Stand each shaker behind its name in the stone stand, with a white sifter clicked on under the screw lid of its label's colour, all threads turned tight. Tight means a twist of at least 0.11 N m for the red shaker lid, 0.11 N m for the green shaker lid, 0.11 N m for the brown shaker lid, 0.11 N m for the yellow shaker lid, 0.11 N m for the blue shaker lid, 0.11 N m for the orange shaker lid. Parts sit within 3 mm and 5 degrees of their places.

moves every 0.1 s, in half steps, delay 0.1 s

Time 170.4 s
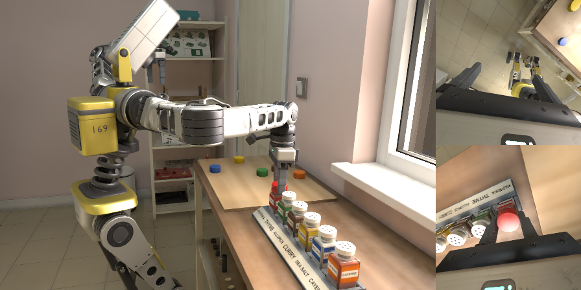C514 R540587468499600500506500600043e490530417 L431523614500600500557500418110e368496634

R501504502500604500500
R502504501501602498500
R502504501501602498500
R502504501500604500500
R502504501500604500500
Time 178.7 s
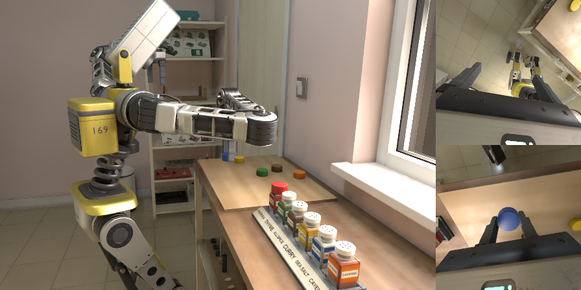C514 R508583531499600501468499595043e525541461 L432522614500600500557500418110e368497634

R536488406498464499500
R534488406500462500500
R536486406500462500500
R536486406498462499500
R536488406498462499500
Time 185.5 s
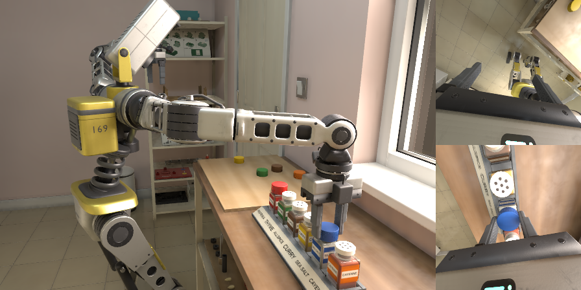C514 R554586406500600501596500528043e483527414 L432523614500600500557500418110e368496634

hold
R500500500500500500500
hold
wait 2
R500500500500500500511
hold
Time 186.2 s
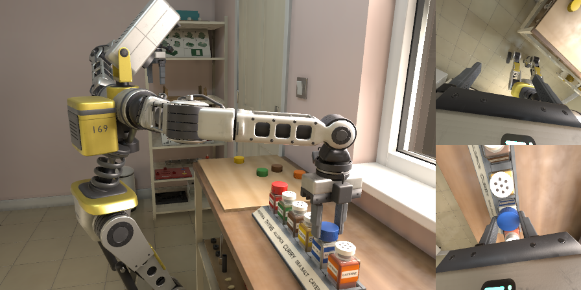C514 R554586406500600500596500528046e482527414 L432523614500600500557500418110e368496634

R500500500500496500500
R502502501500462500500
R502504501500418500500
R500502500500396500500
R500500500500392500500
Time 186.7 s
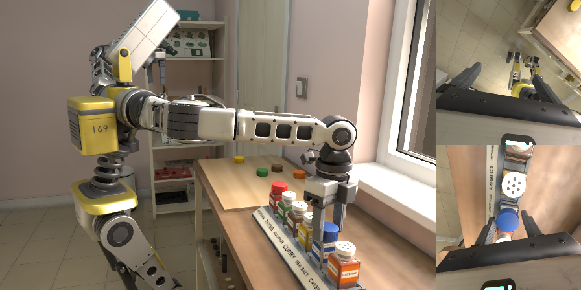C514 R554586406500600500576500565054e483527414 L432523614500600500557500418110e368496634

R500500500500392500500e498506499
R500500500500392500500
R500500500500392500500
R500500500500392500500
R500500500500392500500
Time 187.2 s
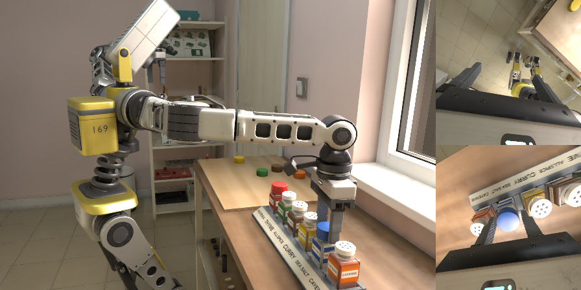C514 R554586406500600500483500599054e483527414 L432523614500600500557500418110e368496634

R500500500500392500500e498504499
R500500500500392500500
R500500500500392500500
R500500500500392500500
R500500500500392500500e502506499
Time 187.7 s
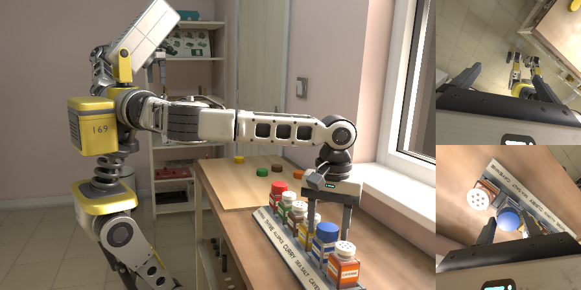C514 R554586406500600500406500535054e483528414 L432523614500600500557500418110e368496634

R500500500500390500500
R502500501500394500500
R500500500500430500500
R500500500500472500500
hold
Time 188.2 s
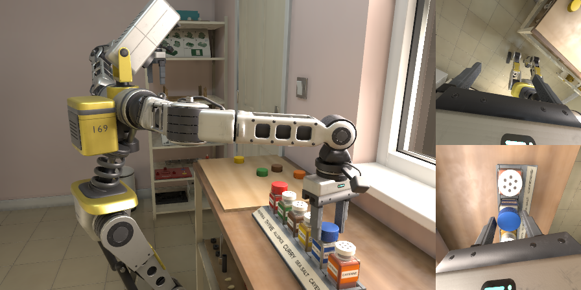C514 R554586406500600500411500454054e483528414 L432523614500600500557500418110e368496634

hold
R500500500500502500460
R500500500500502500460
R500500500500500500460
R500500500500500500490
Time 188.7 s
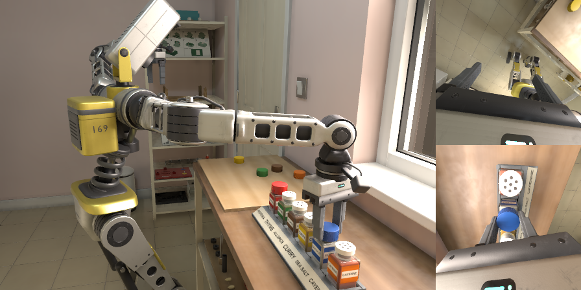C514 R554586406500600500412500453043e483528414 L432523614500600500557500418110e368496634

R500500500500502500490
R500502500500536500490
R500502500500578500500e500502500
R500502500500598500500
R500504500500602500500
R500504500500604500500
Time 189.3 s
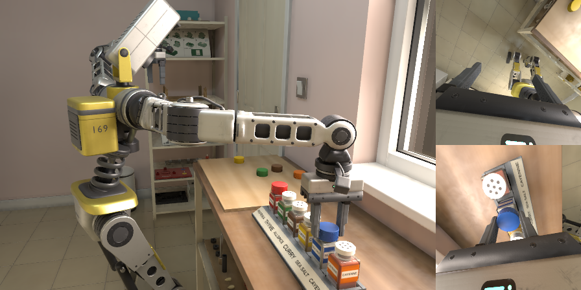C514 R554586406500600500400500501043e483528414 L432523614500600500557500418110e368496634

R500504500500604500500e504506499
R500504500502604501500
R499504502502602501500
R501504502502602501500
R501504502502604501500
